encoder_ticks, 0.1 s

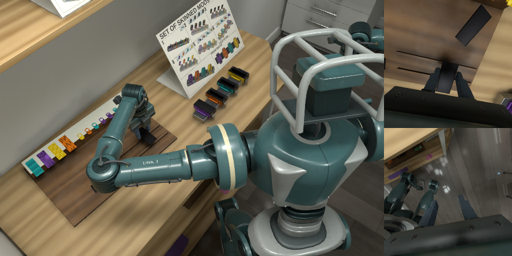R joints 148 67 -124 132 -62 93 30, 302 -262 1004, 0 0 -100, 49 -87 1, 50. L joints 77 91 -79 114 -91 88 59, 351 439 862, 1 0 -100, 58 -81 0, 37. Torso joints 306. Base. Camera -421 374 1876, 59 -9 -80, -20 -98 -3
3728,2811,641,3547,1347,3101,2386,50,2921,3079,1152,3346,1012,3047,2720,37,306,0,0,2048

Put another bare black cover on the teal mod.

3727,2811,641,3546,1347,3101,2385,50,2954,3036,1198,3349,1038,3125,2765,35,306,0,0,2048
